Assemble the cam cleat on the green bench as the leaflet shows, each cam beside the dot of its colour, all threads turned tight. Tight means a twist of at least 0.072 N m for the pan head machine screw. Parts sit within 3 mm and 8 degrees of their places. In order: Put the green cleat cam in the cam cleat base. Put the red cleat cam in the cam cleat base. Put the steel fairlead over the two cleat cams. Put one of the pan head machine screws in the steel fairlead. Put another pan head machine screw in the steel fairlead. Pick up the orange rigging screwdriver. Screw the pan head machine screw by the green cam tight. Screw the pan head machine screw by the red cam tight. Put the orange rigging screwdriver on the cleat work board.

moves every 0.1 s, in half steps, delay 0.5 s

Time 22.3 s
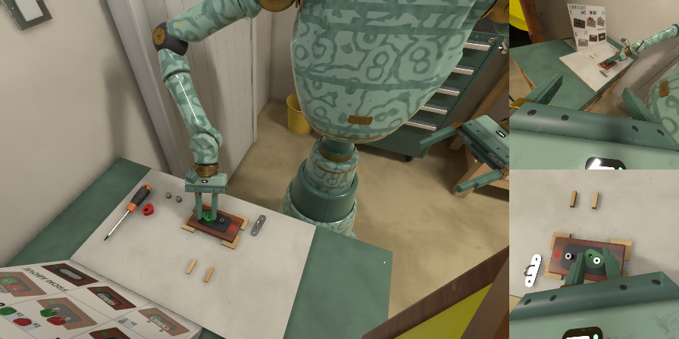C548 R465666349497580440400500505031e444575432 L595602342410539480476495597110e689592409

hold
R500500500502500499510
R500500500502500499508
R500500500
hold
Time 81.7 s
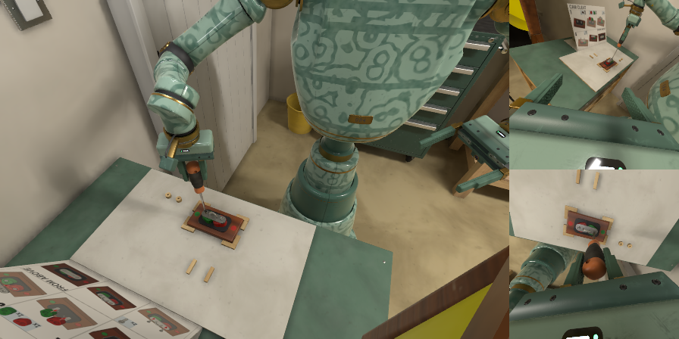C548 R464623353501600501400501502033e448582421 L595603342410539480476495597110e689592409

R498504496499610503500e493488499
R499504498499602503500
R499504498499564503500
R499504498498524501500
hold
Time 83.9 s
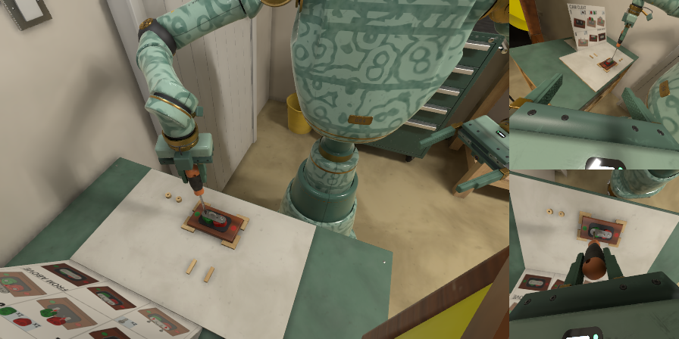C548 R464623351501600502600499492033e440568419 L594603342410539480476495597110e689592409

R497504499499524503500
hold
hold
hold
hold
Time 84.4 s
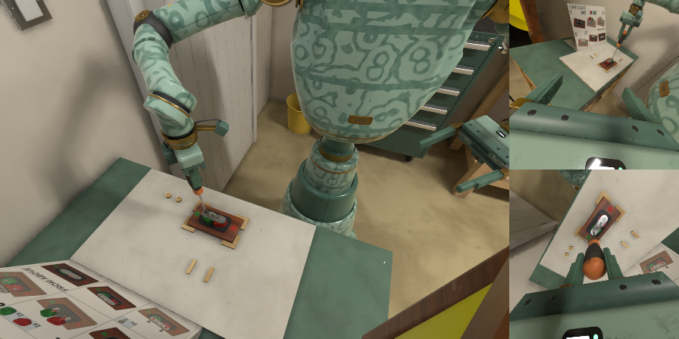C548 R464623352501600501538501408033e438564419 L595603342410539480476495597110e689592409

hold
R497496499499494503500e503506501
R497490499499482503500
R499490498498444501500
R502494499500404500500
R504498498500388500500
R503500497501384497500e506520499
R504500498501384497500
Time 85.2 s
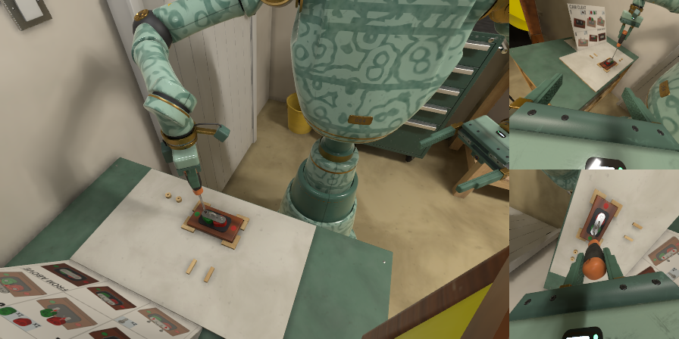C548 R463623352501600502532501405033e439564419 L594603342410539480476495597110e689592409

R504500500502384499500
R504498500500382500500e509518500
R503498501499382498500
R503500503501384497500
R503500503502384499500e507520501
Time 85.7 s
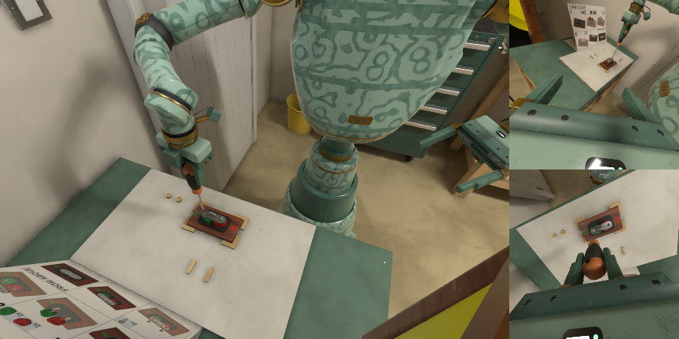C548 R464622351500600501591500458033e439566419 L594603342410539480476495597110e689592409

R501500502500384500500
R502500504499384498500e511520504
R502498504499382498500
R502500504499382498500e512522503
R499500503500382500500
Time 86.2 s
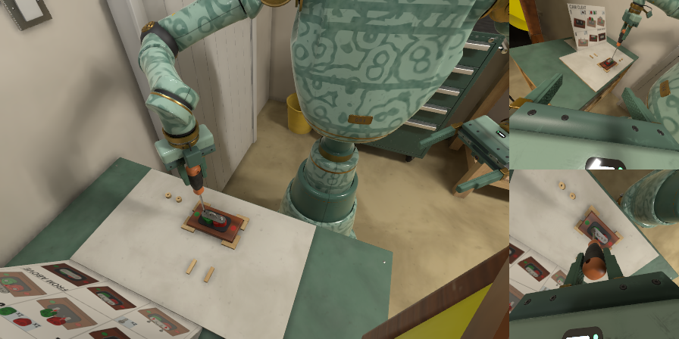C548 R465622351501600501578499562033e441570419 L594603342410539480476495597110e689591409

R499500503502384499500e512524503
R499498503501384497500
R499498503501384497500e517528503
R499500503499384498500
R498500501499384498500e520530500
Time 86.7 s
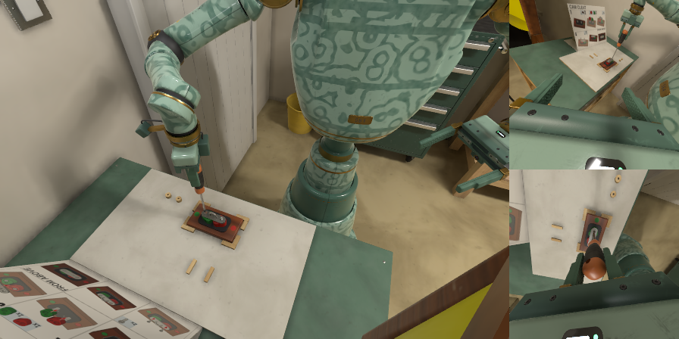C548 R465622352501600501469499595033e444577420 L594603342410539480476495597110e689592409

R498500501500382500500e511516500
R498500501500390500500
R498498501499432498500
R500498500501476497500
hold
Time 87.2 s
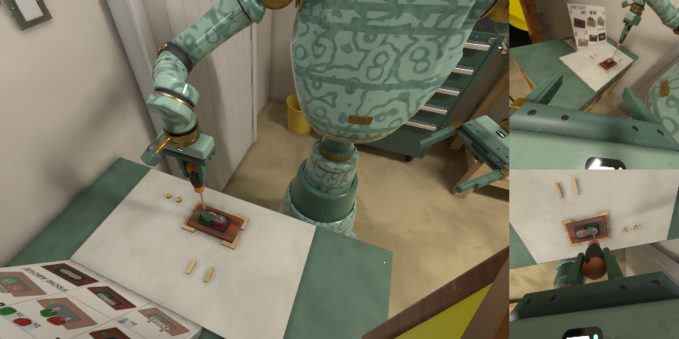C548 R464622352501600501403500526033e448583420 L594603342410539480476495597110e689592409

hold
hold
hold
hold
R498500501
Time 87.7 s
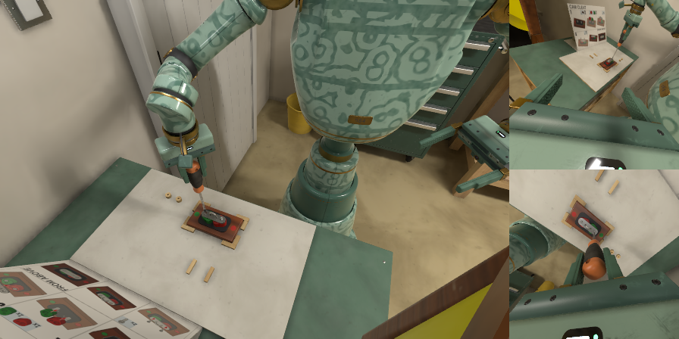C548 R464622352501600501412501453033e450586420 L594603342410539480476495597110e689592409

R498502501
R501508502
R501512502500508500500
R501508502499548503500
R501506502501594502500e486482504
R501504502501614502500
R501504502501618502500e485478500
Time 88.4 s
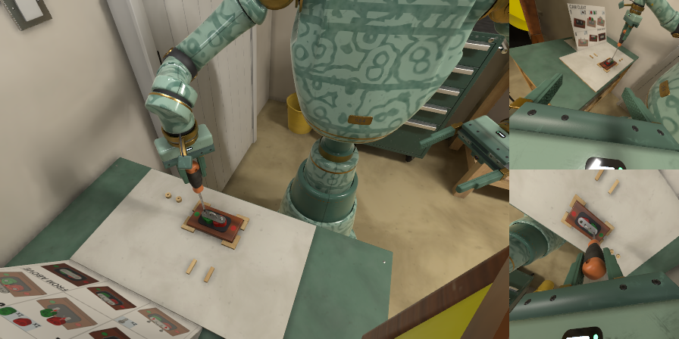C548 R464622352501600501412501453033e451586420 L594603342410539480476495597110e689592409

R503504501501620502500
R502504499502620504500e486478498
R502504499501620502500
R500506500501620502500e488482499
R500506500501620502500
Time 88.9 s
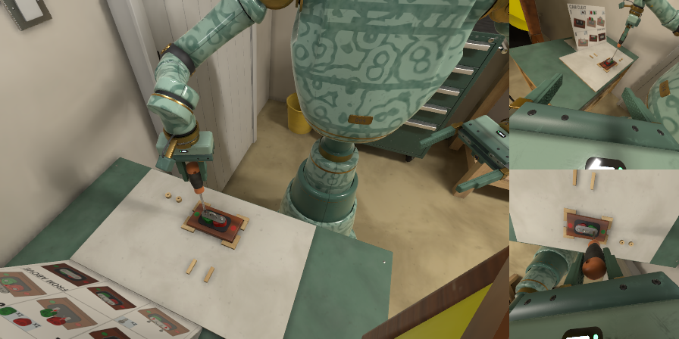C548 R464623353501600501402500520033e447582421 L594603342410539480476495597110e689592409

R501504497501618502500e491484495
R501506497501620502500
R499506498501620502500e494486496
R499506498501620502500
R497506499500620500500e495490498
